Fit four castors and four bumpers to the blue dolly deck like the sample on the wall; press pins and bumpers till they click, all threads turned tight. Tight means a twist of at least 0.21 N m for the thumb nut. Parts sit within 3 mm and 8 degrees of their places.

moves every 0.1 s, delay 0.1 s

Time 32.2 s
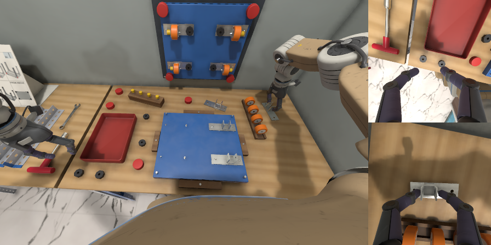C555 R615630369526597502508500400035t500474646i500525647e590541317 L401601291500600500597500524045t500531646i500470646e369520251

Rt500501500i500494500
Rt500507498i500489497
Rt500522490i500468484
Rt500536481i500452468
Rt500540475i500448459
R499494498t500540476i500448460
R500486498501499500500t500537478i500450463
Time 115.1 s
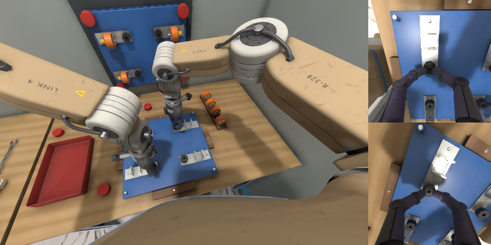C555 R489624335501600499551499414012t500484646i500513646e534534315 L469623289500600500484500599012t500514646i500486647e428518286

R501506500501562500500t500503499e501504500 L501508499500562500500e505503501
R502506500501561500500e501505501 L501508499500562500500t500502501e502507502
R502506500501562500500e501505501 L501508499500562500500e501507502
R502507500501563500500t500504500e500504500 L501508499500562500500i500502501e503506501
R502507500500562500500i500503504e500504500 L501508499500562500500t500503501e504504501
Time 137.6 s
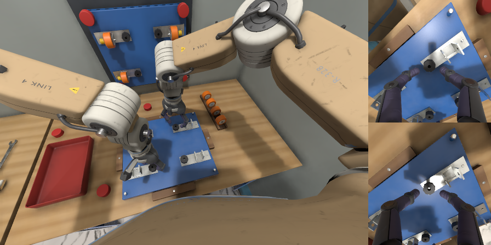C555 R490621334501600500593499463042t500470646i500529647e533524312 L469621288500600500407500537042t500530646i500471646e424522286

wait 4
R500500498
hold
hold
hold
R501501499500507501500 L500502498500504500500
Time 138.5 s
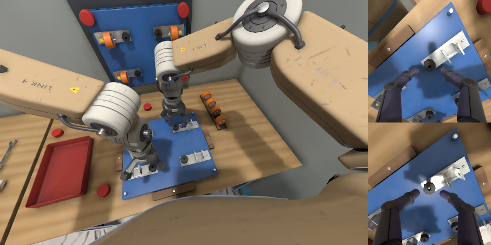C555 R490621334501600500593499464042t500470646i500529647e533524312 L469621288500600500407500537042t500530646i500471646e424522286

R500504499500513501500 L500505498500508500500
R500507499500514501500 L500508499500508500500
R500510499501512501500 L500510499500506500500
R501510499501507500500 L500510499501504500500
R501508499 L500509498
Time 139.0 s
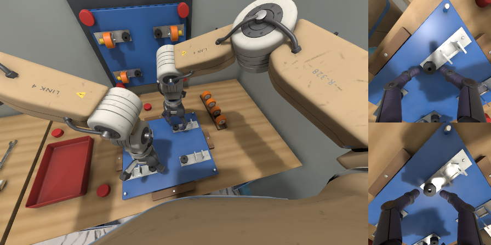C555 R489625334499600500585501447042t500470646i500529647e534528313 L469625288500600500411500546042t500530646i500471646e425524286

R501504499 L500504499500500500500
hold
hold
hold
Rt500505500i500494500 Lt500495500i500505500
hold
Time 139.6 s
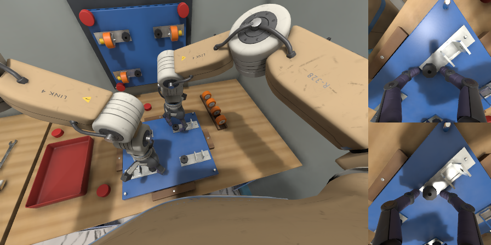C555 R489627334500600500584501445042t500471646i500529647e534530313 L469627288500600500412500548042t500529646i500471646e425526287

Rt500505500i500494500 Lt500495500i500505500
Rt500505500i500494500 Lt500495500i500505500
Rt500505500i500494500 Lt500495500i500505500
Rt500505500i500494500 Lt500495500i500505500
Rt500508497i500487495 Lt500492497i500511496
Rt500525488i500463480 Lt500475488i500535482
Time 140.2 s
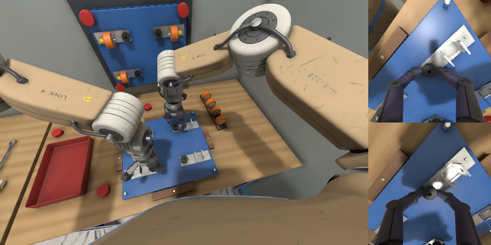C555 R489627334500600500584501445026t500478647i500522648e534530313 L469627288500600500412500548027t500521647i500478647e425526287

Rt500539476i500447459 Lt500461476i500552462
Rt500542471i500444452 Lt500458471i500555454
R501498498500506500500 L501498498500506500500
R501498498500517500500t500541472 L501498498500517500500t500459472i500555455
R501498498500524500500 L501498498500524500500e504493499
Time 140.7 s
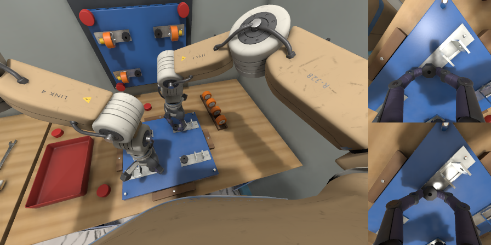C555 R490628334500600500580500440022t500481645i500520646e534530313 L469628288500600500415500553022t500518645i500480646e425526287

R501497498500526500500 L501498498500527500500
R501498498500528501500 L501498498500528500500
R501498498500528501500 L501498498501528500500
R501497498500521500500 L501498498501522500500
L501498498500512500500
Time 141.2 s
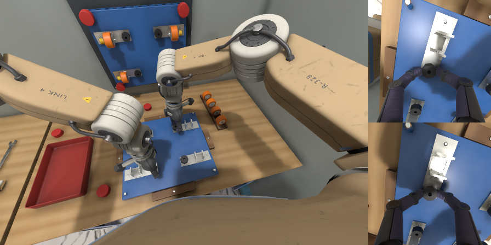C555 R489628334499600500543500410022t500481645i500520646e535533314 L469628288500600500449500586022t500518645i500480646e427524286

R500498498500503500500
hold
hold
R501498498501516500500 L501498498500515500500
R501497498501532500500 L501498498500526500500
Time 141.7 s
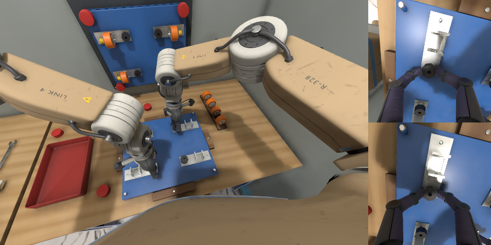C555 R489628334500600500537500407022t500481645i500520646e535534314 L469628288500600500455500589022t500518645i500480646e427523286

R500497498500538500500 L501498498500520500500
R500498498500537500500
R500498498500524500500
hold
hold
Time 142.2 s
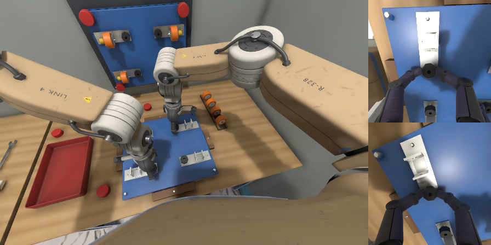C555 R489628334501600500485500401022t500481645i500520646e535537314 L469628288501600500475500597022t500518645i500480646e427522286

R500497498t500533482i500452469 Lt500467482i500547470
R500496498t500512495i500481493 L500497497t500488495i500519493
Rt500499500i500501500 L500496497t500501500i500499500
R501495498t500497500i500503500 L500495498t500503500i500497500
R501490498501502500500t500496500i500505500e499492500 L500490499t500503500i500495500
R501485499t500496500i500505500e499486499 L500486499i500497500
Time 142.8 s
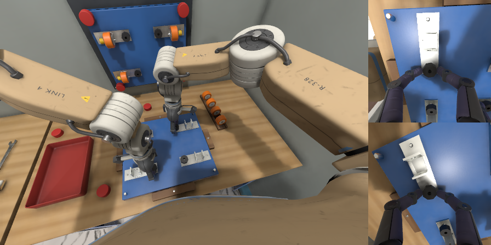C555 R489626334500600500484500401029t500477646i500522647e535537314 L469626288501600500476500597029t500523646i500478646e427522286

R501482499t500496500e500486500 L500483499501501500500e500485496
R501483499t500498501i500502500e501489500 L500483499t500502500i500499500e500484496
R501488499 L500488500t500502500i500499500e498493498
L500495499t500502500
Li500499500
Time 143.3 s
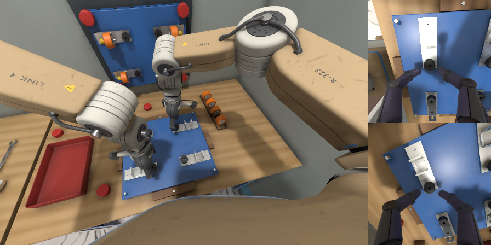C555 R489620334500600501483501401037t500473646i500527647e536530314 L469620288501600501477499597034t500526646i500475646e426515285

hold
Rt500507500i500494500 L500498500500498500500t500495501i500505501
Rt500512500i500488500 L499494503500490500500t500489501i500511501
Rt500504499i500497499 L498490508500479500500t500492500i500508500
Rt500513495i500481493 L497491513500469500500t500488496i500518494
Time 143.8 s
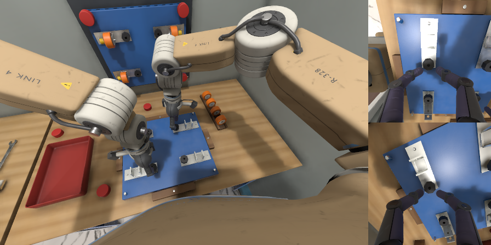C555 R489620334500600501483501401021t500482646i500520647e535530314 L468618289501600500467500594022t500519646i500481647e426515284

Rt500504500i500495500 L496493516500462501500t500497500i500504500
Rt500514495i500480492 L496496517500458500500t500486494i500519491
Rt500526485i500464477 L496497516500457500500t500502501i500497501e496505501
Rt500505499i500493498 L496497515500457500500t500504502i500494503
R501497498500498500500t500492504i500511506 L497497514500457500500
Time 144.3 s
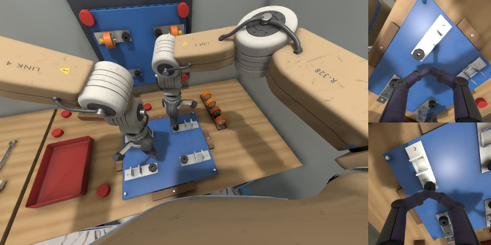C555 R489620334500600501483501401000t500493642i500504641e536530314 L466616298500600500412500547001t500510644i500492643e423517284

R504493496500488500500t500492503i500511505 L496498513500457500500i500496502
R508489492500477500500t500494502 L496499513500457500500
R512489488500466500500 L497499514501456500500
R515492487500459500500 L497499514501457501500e501508502
R516495486500454500500i500499500 L497499513500456501500e502508502
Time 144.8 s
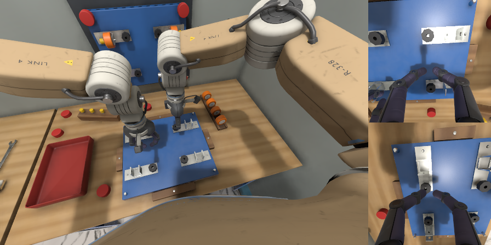C555 R493616331500600501522501402013t500485646i500514646e540526315 L464616306500600500405500469011t500514646i500486647e421522285

R515497486499453500500i500499500 L497499513500456500500e502509502
R514498487499453500500 L496499514500456500500e503503501
R513498487499453500500 L495499515501457500500e506502501
R512499487500453500500 L496499516501457500500e504504501
R510499487500453500500 L496500516501459500500
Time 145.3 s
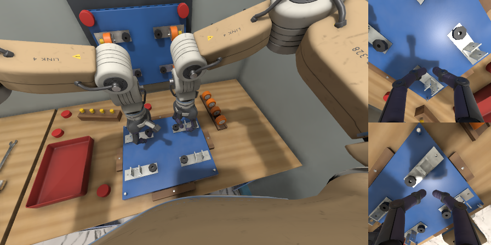C555 R500616324499600500589501454012t500485646i500514646e547519317 L462616314500600500457499410011t500514646i500486647e422525286

R509499486500453500500 L495501516500463500500
R508498485500453500500 L495501516500469500500
R506498484500453500500 L496504515501479500500
R504499484500453499500 L497505514501487500500
R502499483500452499500e493490495 L497507511
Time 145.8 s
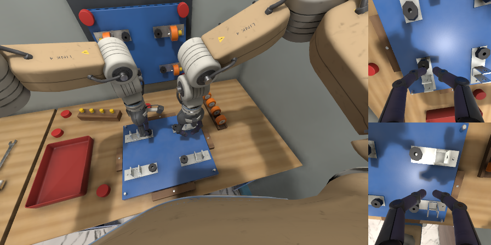C555 R504615318499600500595501530012t500485646i500514646e550514315 L460617323500600499509499400011t500514646i500486647e425529287

R501498483499453500500e492490494 L497508507
R499498482499454500500 L498505503
R497499482500454500500
R495499481500453500500 L500499498
R494499480500453500500
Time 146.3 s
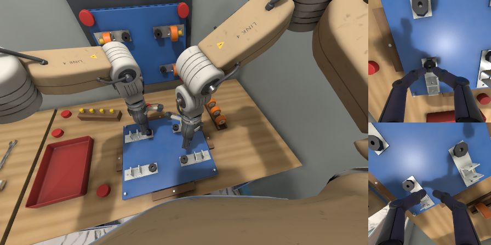C555 R504615308500600500529500596012t500485646i500514646e546509312 L459621327500600499514499401011t500514646i500486647e428532287

R493500480500459500500
R493501481500465500500
R493503482499474500500
R494506482499483500500
R496509486500492500500
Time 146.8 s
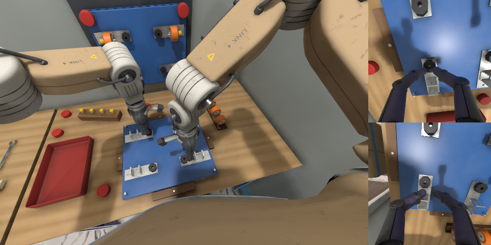C555 R500617298500600499466501594012t500485646i500514646e538507309 L459621327500600500514500401011t500514646i500486647e428532288

R497510491
R499506496
hold
hold
hold
hold
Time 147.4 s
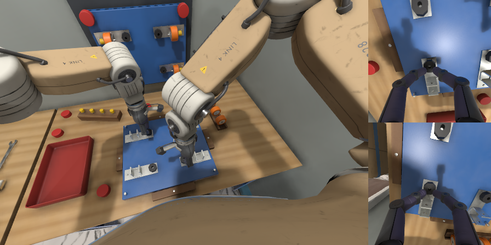C555 R499620295500600499462501593012t500485646i500514646e534510308 L459621327500600500514500401011t500514646i500486647e428532288

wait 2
L500499498
hold
R500498499
hold
R500499499
R500500499500499500500 L500499498500498500500
R500503499500492500500 L500502498500488501500
R499507499501486501500e495502498 L501505499500480501500
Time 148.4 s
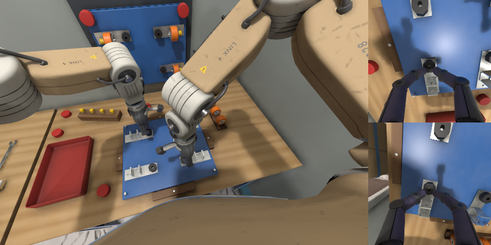C555 R499621295500600499460501592012t500485646i500514646e534510308 L459621327500600500517500401011t500514646i500486647e427532288

R500508499501489501500 L501507499500485500500
R501507498500499500500 L500507498501498500500
R501506499500524500500 L500506497500524500500
R500506499500548500500t500500501i500500501 L500505497499548500500
R500506499500559500500t500503499i500494498 L500505498499559500500i500499502e505489501
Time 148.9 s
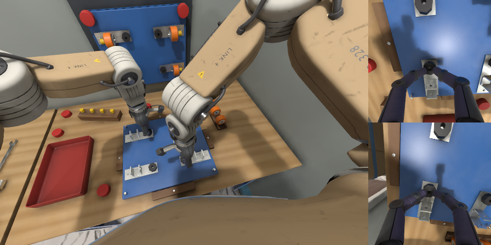C555 R499623296500600500471500596012t500486645i500514646e533511309 L459623327500600501511501401011t500514646i500486645e428534288

R500506499500561500500t500510496i500484494 L500505498500562500500t500496498i500504499
R500506499500562500500t500516493i500476488 L500505497500563500500t500490496i500511496
R500504502501562500500t500514494i500480490 L500505497499562501500t500484493i500519491
R501503502501562500500t500492504i500510504e504511505 L500504499499562501500t500480491i500524488e505498501
R502503502501562500500t500493504 L501502502500562500500t500504503i500490505e500502501
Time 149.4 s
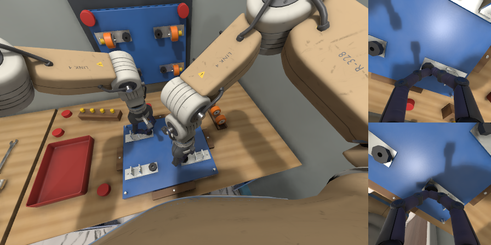C555 R498624296500600500573500568000t500492642i500504642e536518313 L459624327499600500415499447000t500510643i500498641e430528288

R502503501501562500500i500509504 L502502502500561499500t500506503
R502503500500562500500t500492504i500508503 L503502501500562499500t500507503e499503501
R502503500500562499500t500491505i500508504 L502503499500562499500t500506503i500492503e497505501
R502504500500562499500t500490505i500509504 L501504499500562499500t500506503i500491504e498504501
R502504499500563499500t500489505i500510504 L502504499500563499500i500490504e500503501
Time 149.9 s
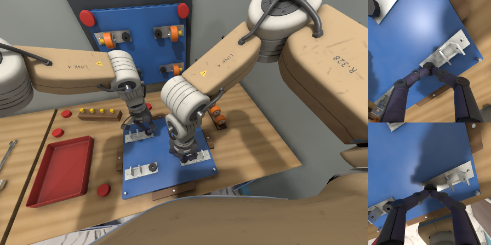C555 R498623296500600500593500463001t500491644i500509644e538522315 L459623327500600500415500553004t500513645i500492644e430527288

R502504499500561500500t500488505i500511504 L502504498500561500500i500489504e500503501
R501505499500562500500t500487505i500511504 L502504498500563500500i500488504e503505500
R501505499500561499500t500487505i500511504 L502504498499561500500t500507503i500488505e503504501
R501505499499561499500t500486505i500511504 L502504498499561500500i500487505e501506502
R502505499499563500500t500485504i500512504 L502504497499563499500i500486505e500507501
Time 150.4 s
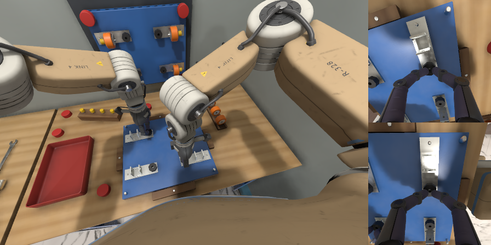C555 R498623296500600500507500400006t500489645i500512646e540528316 L459624328500600500511500599007t500514646i500490645e430527288

R502506500500561500500e501507501 L501505497499562500500i500486505e501504501
R502506500500562499500t500486504i500511504e499504500 L501505497500563500500i500485505e503502500
R502506500500562500500t500486504i500512504e501508501 L501505497500562500500t500507502i500484505e500504501
R502506499499562500500e501504501 L500505496499562500500i500483505e502506500
R503506499499562500500t500486504i500513504e501504501 L499505497499562500500e502504500
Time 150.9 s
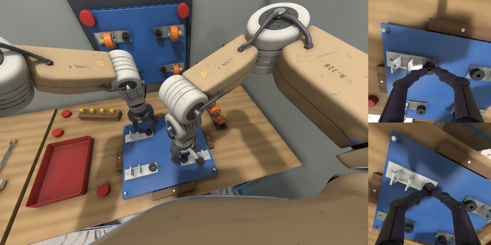C555 R498623296500600501414500450010t500486645i500512646e540529317 L459623328500600500594500533013t500518647i500489645e430527288

R503506498499562500500e502509502 L499505498499563500500t500499500i500483506e503504500
R502506498500562500500i500513504e501507501 L499505498500562500500t500496499i500483506e503500500
R502506497499558500500e500505500 L499504499500558500500t500495498i500482506
R502506497499537500500t500487505i500513504e500504500 L499504499500537500500t500495498
R501506497499515500500 L499504499500515500500i500481507
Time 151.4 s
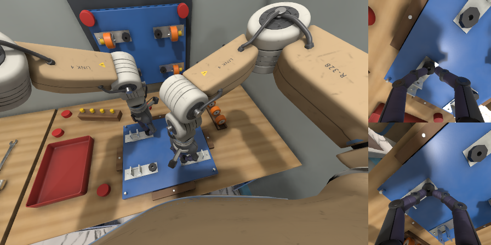C555 R498623297500600500414500551012t500485645i500513646e540530317 L459624327499600500575500434012t500517647i500488645e432525287

Ri500513504 Lt500497499
Rt500487504i500510503 Lt500497499i500480507
R501506496t500488504i500494498 Lt500499500
R501501496i500490497 L499500499t500501501i500479507
R501497497500496500500t500489504i500491497 L499495499500497499500i500478507
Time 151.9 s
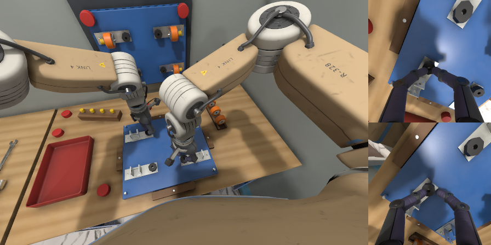C555 R498623296500600500417500556019t500485646i500521649e540529317 L459623327499600500571501430009t500513646i500488646e432524287

R501496498500475500500t500496501 L498496499500476500500t500501500
R500496498500453501500t500508497 L499498499500453500500i500491501
R501498498500442501500t500510497 L500499498500441500500i500511496
R501499499500439500500e497489497 L500499498500439500500i500516495
R500499499500439500500t500503499 L500499498500440500500i500513496
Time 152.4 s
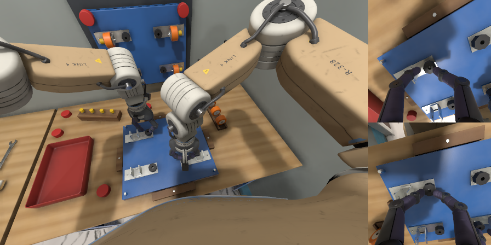C555 R499622295500600500401500490015t500483647i500515647e541527316 L459622327500600499600500492022t500515646i500476650e430527287

R500499499500440500500 L500499498500440500500
R500499499500439500500 L500499498500438500500i500503499
R500499499500440500500e496490496 L500499498500440500500e499508501
R500499499500439500500 L500499498500440500500e500503501
R500499498500439500500 L500499498500440500500e501499500
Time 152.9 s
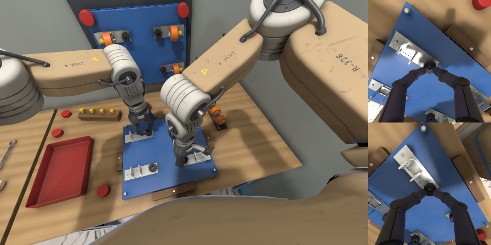C555 R499622295500600500466500406013t500485646i500515647e538521314 L459622326501600500551500586013t500515646i500485647e428533287

R500499499500440500500 L500499498500440500500
R501499499500439500500 L500499499500439500500e502501500
R500499499500439500500 L500500499500439500500e502500501
R500499499500440500500 L500499499500439500500e502500499
R501499499500439500500 L500499498500439500500e502501500
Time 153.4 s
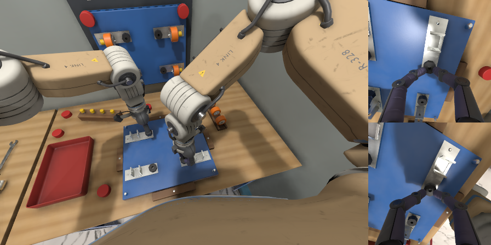C555 R499622295501600500570499429013t500485646i500515647e536516311 L459623327501600500445500583013t500515646i500485647e427532288

R500498499500439501500 L500497498500440500500e502499500
R500499499500440500500e498496497 L500499498500440500500
R501500499500441500500e501502500 L500500498500440500500e502504500
R500499499500439500500 L500500498500439500500e503500500
R500498499500440500500e501501501 L501498499500440500500e505497500
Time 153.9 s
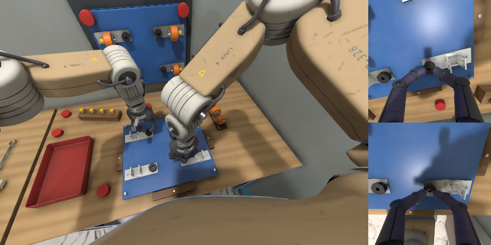C555 R499622295500600500595500532013t500485646i500515647e534513309 L459622327500600501401500486013t500515646i500485647e427533288

R501499499500440500500 L501499498500439500500e505500499
R501500499500439500500e502502502 L500498499500438500500e503501500
R500499499500439500500e502502502 L500499499500439500500e503503500
R500499499500440500500 L500499499500440500500e503502501
R500499499500439500500 L500499498500439500500
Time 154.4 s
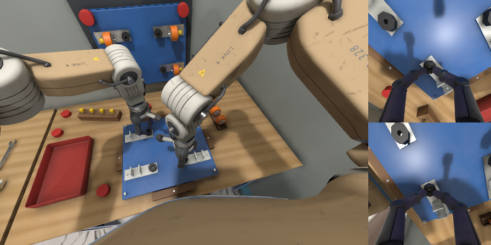C555 R499622295500600500512500599013t500485646i500515647e534512309 L459622327499600500470500405013t500515646i500485647e428532288

R501499499500443500500 L500499498501444500500
R500498499500463500500 L500499498500464500500
L500499498500487500500
hold
hold
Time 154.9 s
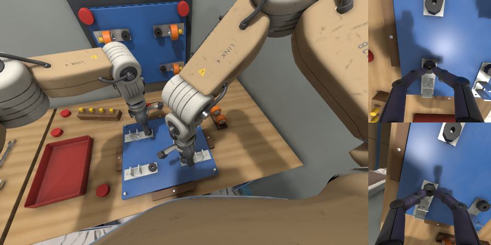C555 R499621295500600500449500586013t500485646i500515647e533509307 L459621326499600500534500406013t500515646i500485647e428535288

R501504499500500500500 L500504498
R501508499500504500500 L500508498500505500500
R500506499500525500500 L500506498500525500500
R501506498500547500500 L501505497499547500500
R500505498499559500500t500501500 L501505498499560500500
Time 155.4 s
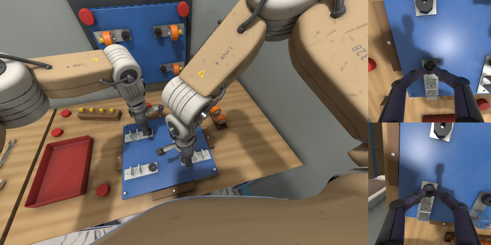C555 R499622296500600501471499596013t500485646i500514645e533511308 L459622327499600501511501401011t500515646i500486645e428535288

R500505498499561500500i500500502 L501505497499562500500i500499502e504490501
R500505498500562500500 L500505497499562500500
R500505498500562501500t500502500 L500505497499562500500i500498503
R500506498500561501500e504512506 L500505497500561500500
R499506499500561500500 L499505497500561501500
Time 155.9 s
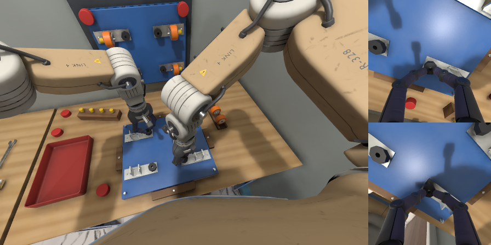C555 R499622296500600501573500568013t500485646i500514646e536516312 L459622328500600501415501447011t500515646i500487645e429529288

R499506499500561500500t500502499i500499503 L499505497499561501500i500497503e503500501
R499506499500561501500i500499503 L498506497499561501500t500498500e501504501
R499506499500562501500 L498506497499562501500i500496503e501506501
R499506499500562501500 L498506498500562501500e501506501
R498506499500562501500 L498506498500561501500i500496504e501504501
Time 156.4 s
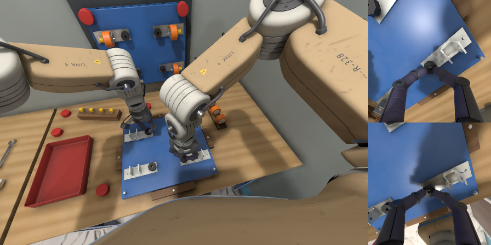C555 R499622296501600500593499464013t500484646i500514646e537521314 L459622327501600500415501553011t500515646i500487646e429526288

R498506500500562501500t500503499 L499506498500562501500i500495504e502504501
R499506500500562501500 L499506498500563501500e502504501
R499506500501561501500t500503499i500500503 L499506499500562500500t500498500e501503501
R499506500501561500500 L499506499500561500500i500494504e501504501
R499507500501561500500 L499506499501561500500e500505501
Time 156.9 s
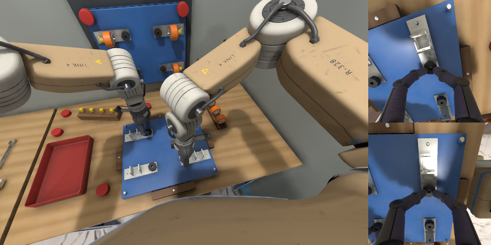C555 R499622296500600499508499400012t500485646i500514647e540526317 L459622327501600499511501599011t500515647i500487646e430526288

R500507501501563500500t500504499e499508501 L500506499501562500500t500498499e501507500
R500507501501563500500e498505500 L500507499501562500500i500493503e501505500
R501507501501561499500i500501502e499509500 L500507499500561500500e502505501
R501507501501562499500t500505498i500502502e498507500 L500507499500563500500e500506501
R501507501501562499500e497504499 L500506499500562499500i500493504e498506501
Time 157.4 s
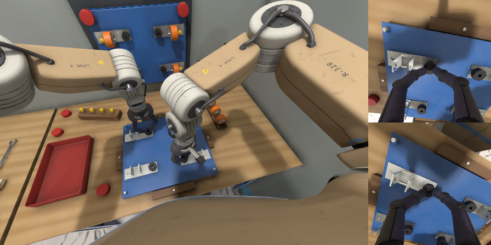C555 R498622296499600499413499451012t500484647i500513647e541529318 L459623328499600499595501532011t500514646i500487646e431527288

R502507500501561499500e498507500 L500506499500561499500t500499499e497504501
R502507500500562499500t500506498e500512501 L500506498500562499500e499501500
R502506500500558499500i500503503e499506500 L501506498500559499500
R502506499500537499500e497501499 L501506498499537499500
R502506499500514499500t500507498e497501499 L501506498499514499500i500492505
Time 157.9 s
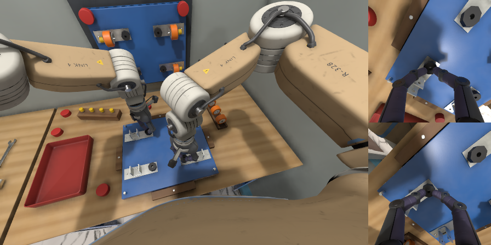C555 R498622296499600500414499551012t500484646i500513646e541529317 L459622327499600500575501434011t500515646i500487646e431525288

Ri500503503e498502500
Rt500507497i500504503 Li500491505
hold
Rt500507497 L501506497i500490504
R502501499 L501501497
R502497499500496499500t500508497i500504503 L501497498499496500500i500490504
